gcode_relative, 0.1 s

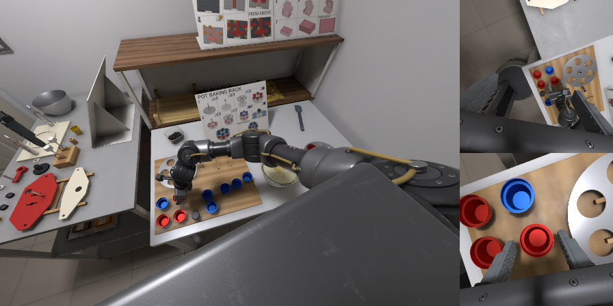R 457 69 811, 9 34 -94, 97 -26 0, 63. L 460 301 1242, 0 0 -100, 72 -69 0, 110. Base. Head -26 54. Camera 116 -31 1511, 53 -25 -81, -43 -90 0

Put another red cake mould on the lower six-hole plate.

T1 G91 G1 X0.0 Y-0.6 Z-3.8
